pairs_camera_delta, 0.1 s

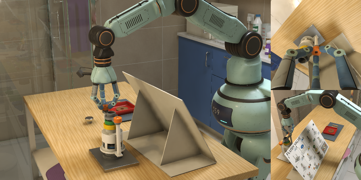R -111 54 1501, 2 95 30, 71 -23 67, 21, tips 0 -18 146, 17 10 146, -15 9 146. Base. Camera 695, -2 -95 -30

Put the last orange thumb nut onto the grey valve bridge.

position x=+1 y=+2 z=+0 rotation rx=+0.0 ry=-0.5 rz=-0.2 grip=-13 thumb thumb_x=+0 thumb_y=-1 thumb_z=+0 index index_x=+1 index_y=+0 index_z=+0 middle middle_x=-1 middle_y=+0 middle_z=+0 | base forward=+0 left=+0 turn_left=+0.0
